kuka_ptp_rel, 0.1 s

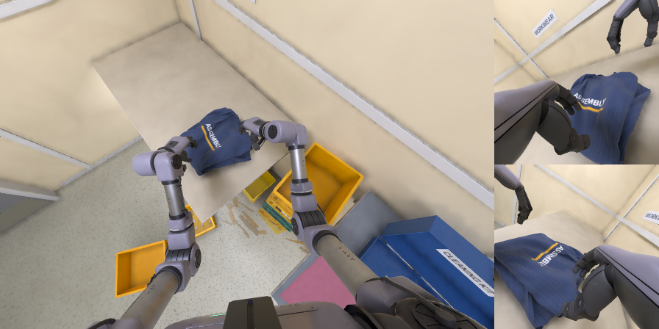R joints 24 -3 87 -157 74 154, 588 -51 197, 6 17 -98, 86 48 13, 57, tips 15 11 124, 24 83 125, 5 83 125, -14 83 122, -36 83 110. L joints 13 -3 109 14 -80 -14, 545 196 188, 10 -13 -99, -94 30 -14, 47, tips 15 -16 124, 23 -78 125, 5 -78 125, -14 -78 122, -35 -78 110. Torso joints 627. Base. Camera 215 -7 834, 36 -4 -93, -11 -99 0

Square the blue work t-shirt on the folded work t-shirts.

R: PTP_REL {A1 -0.05, A2 -0.04, A3 0.04, A4 -0.03, A5 0.00, A6 0.01}
R: GRIP(57.6)
L: PTP_REL {A1 -0.04, A2 0.05, A3 0.05, A4 0.03, A5 -0.02, A6 0.01}
L: GRIP(46.9)
SET_base({forward -3.5, left -13.7, turn_left 1.06})
